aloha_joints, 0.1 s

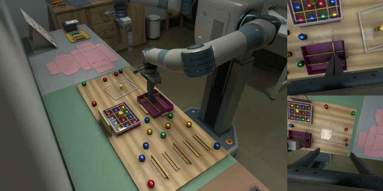R joints 96 57 -81 121 -80 100 -115, 500 -296 266, 0 0 -100, 0 -100 0, 128. L joints 93 9 -112 108 -94 69 -82, 490 -36 54, 0 0 -100, 0 -100 0, 2. Torso joints 693. Base. Camera 965 698 791, -39 -66 -64, -85 53 -3
[1.622, 0.165, -1.952, 1.878, -1.644, 1.200, -1.423, 0.02, 1.681, 0.995, -1.417, 2.116, -1.392, 1.749, -1.999, 1.00, 0.693, 0.000, 0.000, 0.000]

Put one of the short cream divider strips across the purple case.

[1.612, 0.163, -1.959, 1.873, -1.657, 1.194, -1.420, 0.00, 1.681, 0.995, -1.417, 2.116, -1.392, 1.749, -1.999, 1.00, 0.693, 0.000, 0.000, 0.000]
